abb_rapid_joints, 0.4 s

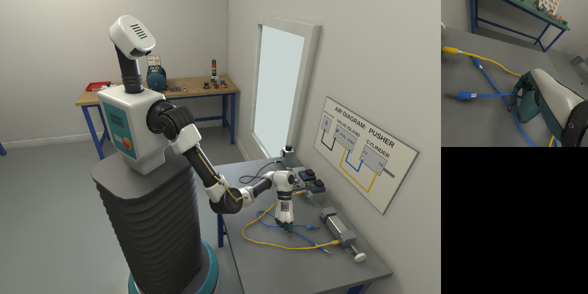R joints 0 35 80 9 -109 154, 253 -569 24, 8 -19 -98, -93 -37 0, 0, tips 18 35 106, 20 51 107, 6 45 63, -10 43 56, -22 42 51. Torso joints 398. Base. Camera -447 -729 892, 66 51 -55, 61 -79 -1
MoveAbsJ [-0.2,35.3,79.7,8.8,-108.7,153.8], vmax, fine, tool0;
g_MoveTo 0.0;
Set_thumb [18.3,35.2,105.8];
Set_index [19.9,51.2,107.4];
Set_middle [6.3,44.7,62.8];
Set_ring [-10.2,42.6,55.9];
Set_little [-21.9,41.8,51.0];
Set_torso [398.0];
Set_base [0.0,0.0,0.0];

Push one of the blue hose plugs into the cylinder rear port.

MoveAbsJ [-1.7,34.9,82.1,8.1,-108.8,153.0], vmax, fine, tool0;
Set_thumb [18.9,49.3,98.1];
Set_index [21.6,37.6,98.3];
Set_middle [6.3,44.5,63.1];
Set_ring [-10.4,42.8,55.7];
Set_little [-21.2,41.0,51.2];
